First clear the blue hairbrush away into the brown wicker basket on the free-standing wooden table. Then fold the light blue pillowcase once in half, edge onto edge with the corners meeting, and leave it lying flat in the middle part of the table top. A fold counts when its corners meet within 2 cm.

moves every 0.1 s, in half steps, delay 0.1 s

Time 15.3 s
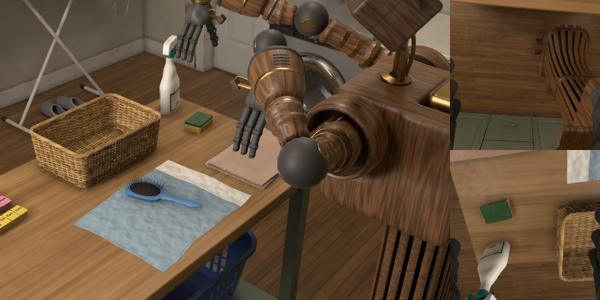C531 R489696734500600500439500420126t500425645i523574647m500574647r477574647e570662714 L532699604500600500561500580126t500576645i523426647m500426647r477426647e546667524

hold
R500496500e500496500 L500496500e500496500
R500486500e500488500 L500486500e500488500
R502474500e500476500 L502474500e500476500
R502464500e500468500 L502464500e504462499
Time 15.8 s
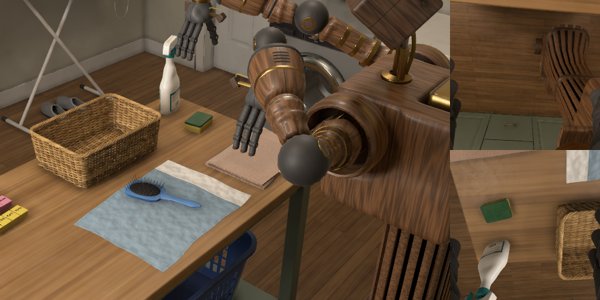C531 R489694734500600500439500420126t500425645i523574647m500574647r477574647e569661714 L532697604500600500561500580126t500576645i523426647m500426647r477426647e546666524

R502454500e493480505 L502454500e520440500
R500450502e491486508 L502450502e527434501
R500454502e495472505 L500452502e512446500
R500454500e498462500 L500454500e504454501
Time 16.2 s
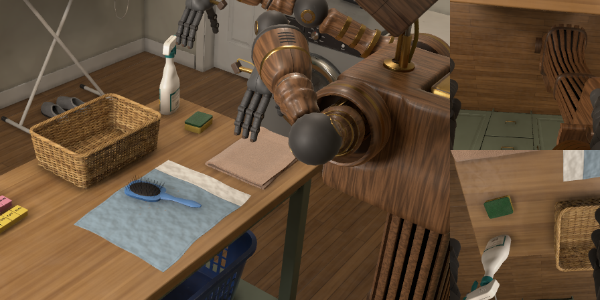C531 R490684734500600500439500420126t500425645i523574647m500574647r477574647e568656715 L532687604500600500560500580126t500576645i523426647m500426647r477426647e550654524

R500456498e500458500 L500458500e500458500
R500458498e502454500 L500460500e498460500
R500458500e502456500 L500460500e496462501
R500456500e500460500 L502456500e504456499
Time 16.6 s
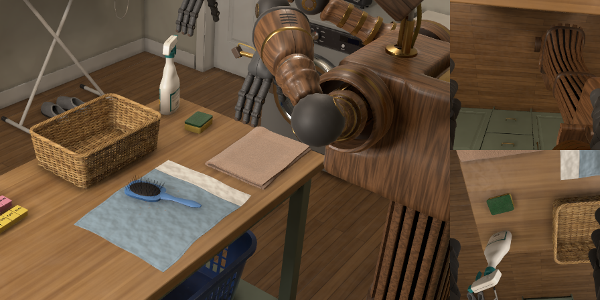C531 R489675734500600500439500420126t500425645i523574647m500574647r477574647e568646715 L532677604500600500561500580126t500576645i523426647m500426647r477426647e550644524

R500458500e500460500 L502456500e502458500
R500458500e500458500 L500456500e500460500
R500458500e500456500 L500458500e496462501
R500456500e500456500 L500458500e498458500
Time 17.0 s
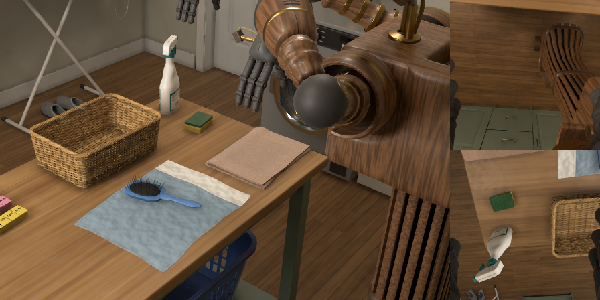C531 R489665734500600500439500420126t500425645i523574647m500574647r477574647e568637715 L532667604500600500561500580126t500576645i523426647m500426647r477426647e550634524

R500456500e502454500 L502458500e498460500
R500462500e506442497 L502464500e484474499
R502472500e511436492 L502474500e467494500
R500486500e507462495 L500486500e478500500
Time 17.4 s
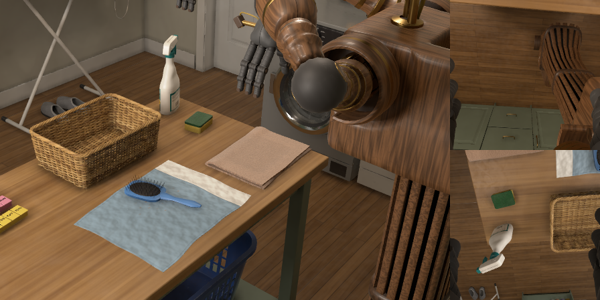C531 R490657734500600500439500420126t500425645i523574647m500574647r477574647e569626715 L532659604500600500561500580126t500576645i523426647m500426647r477426647e549626524

Re502492500 Le496500501
hold
hold
L502498500
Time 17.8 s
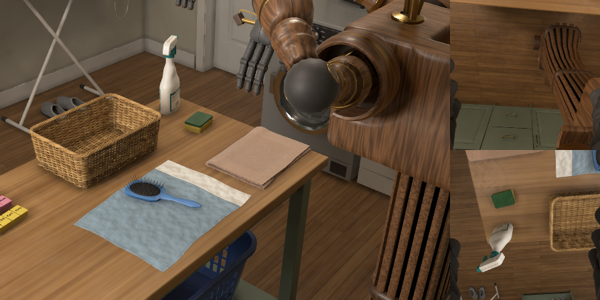C531 R489656734500600500439500420126t500425645i523574647m500574647r477574647e569621714 L532658604500600500561500580126t500576645i523426647m500426647r477426647e546626524

hold
hold
L500500502
L501500506504498497500
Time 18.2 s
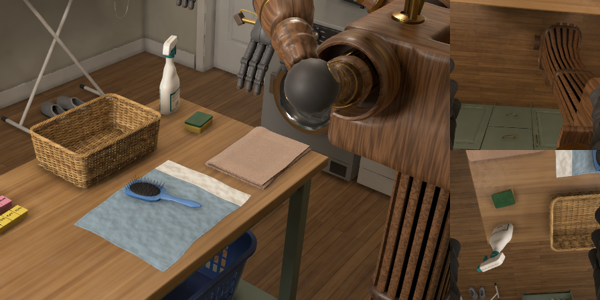C531 R489656734500600500439500420126t500425645i523574647m500574647r477574647e569622714 L532658604500600500561500580126t500576645i523426647m500426647r477426647e545627524

L502498510505496495500
L500500514507496493500
L501502516507494491500
L501502520508494488500
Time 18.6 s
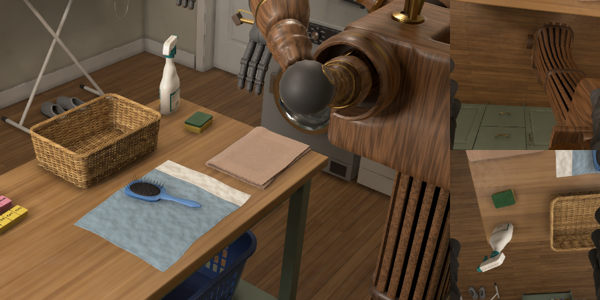C531 R489656734500600500439500420126t500425645i523574647m500574647r477574647e569621714 L532659607504600504558494581126t500576645i523426647m500426647r477426647e543628524

L502500524510492486500
L501500528512490486500
L502500532513488481500
L502498536515488479500
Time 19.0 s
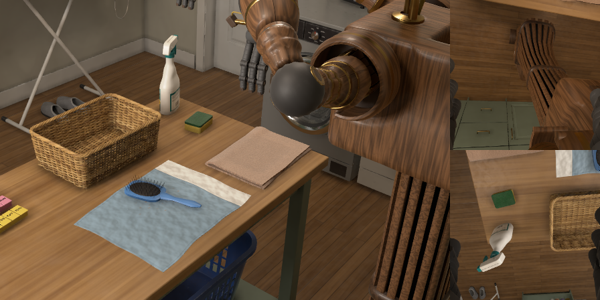C531 R489656734500600500439500420126t500425645i523574647m500574647r477574647e569621714 L533659613515598512551482584126t500576645i523426647m500426647r477426647e539629526

L502498536514486477500
L503496540516484473500
L501494542515482469500
L500492545514480465500
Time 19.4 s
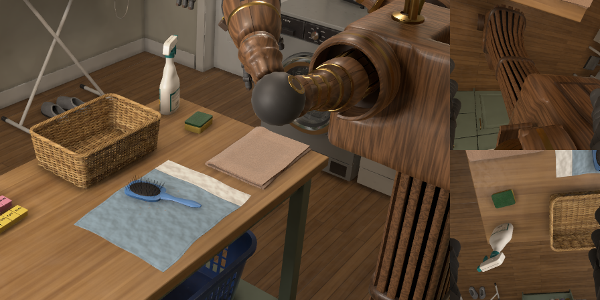C531 R489656734500600500439500420126t500425645i523574647m500574647r477574647e569621714 L534658622531591526536463586126t500576645i523426647m500426647r477426647e532636528

L498490547514478463500
L498488547513478459500
L494486548512476455500
L488484549510474452500
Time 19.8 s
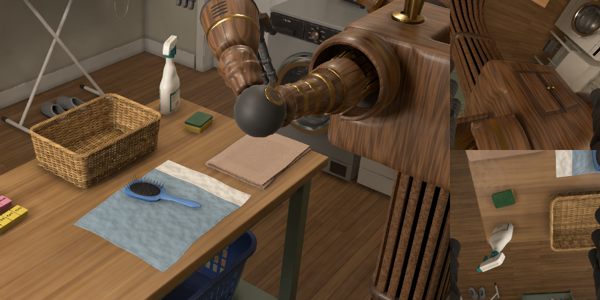C531 R489656734500600500439500420126t500425645i523574647m500574647r477574647e569621714 L534656632551575541508448585126t500576645i523426647m500426647r477426647e524644531

L484484547509474446500e473546517
L480482548506474442500e477562518
L472482548503474438500e479570520
Re502496500 L463484545503474435500e483570521
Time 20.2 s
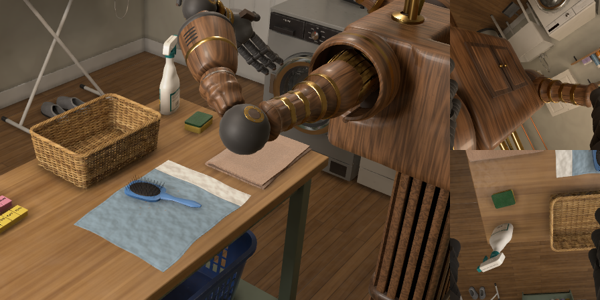C531 R489656734500600500439500420126t500425645i523574647m500574647r477574647e569622714 L530652643568547556468450580126t500576645i523426647m500426647r477426647e517656535

L455486542500474431500e489574518
Re500504500 L446490540497474427500e493576519
L436496538496474421500
L427506535495476416500
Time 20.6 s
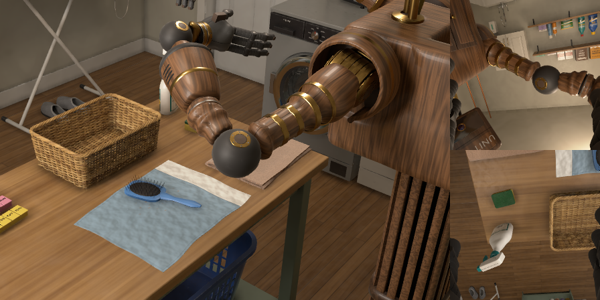C531 R489656734500600500439500420126t500425645i523574647m500574647r477574647e570621714 L519649653571508570432479571126t500576645i523426647m500426647r477426647e515673540

L419516534495478412500
L408526532494478406500
L400536532491478400500
L404542529491478402500
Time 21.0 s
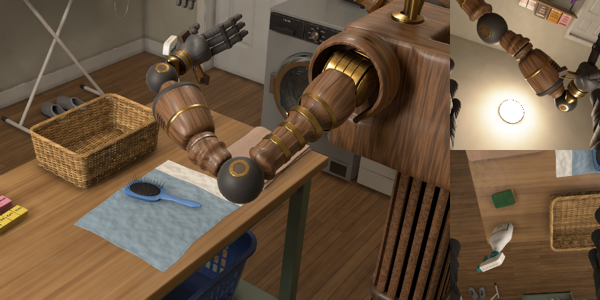C531 R489656734500600500439500420126t500425645i523574647m500574647r477574647e569621714 L499652660548468582426535558126t500576645i523426647m500426647r477426647e518692545

L415540527493480412500
L427534523494482422500
L435526522497480434500
L438522519496478442500
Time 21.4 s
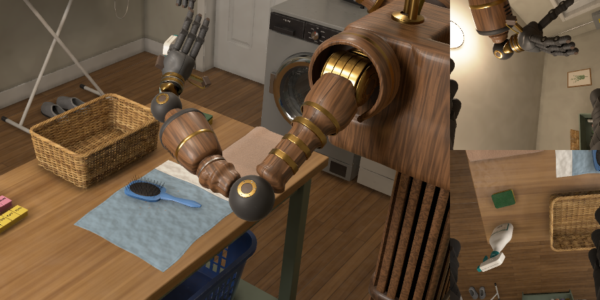C531 R489656734500600500439500420126t500425645i523574647m500574647r477574647e569621714 L479661666509453588457578546126t500576645i523426647m500426647r477426647e525705548

L437520513497478448500
L436518507500476451500
L436520503500474455500
L433526500499472458500
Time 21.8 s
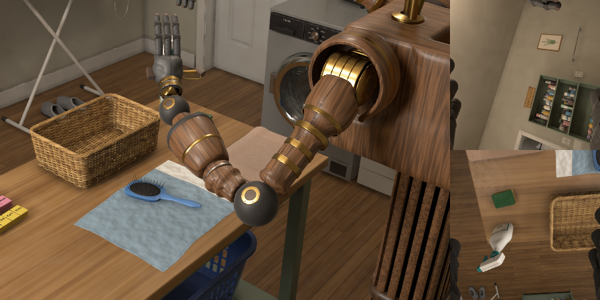C531 R489656734500600500439500420126t500425645i523574647m500574647r477574647e569621714 L464666668475457587484590540126t500576645i523426647m500426647r477426647e527710550

L430532494499470458500
L429542490499470458500
L433552487497472458500
L437560487495472458500
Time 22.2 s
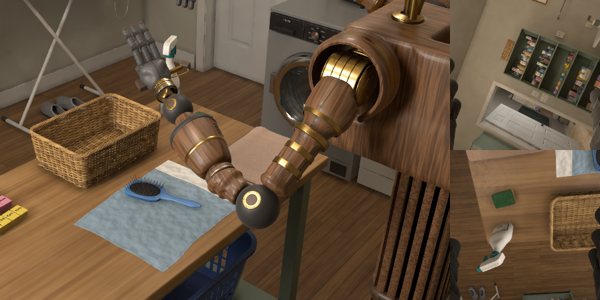C531 R489656734500600500439500420126t500425645i523574647m500574647r477574647e569621714 L448675666445471578506592538126t500576645i523426647m500426647r477426647e529715554

L443568488495472458500
L454576490492476457500
L467578487490480455500
R506494497 L480580491488484455500
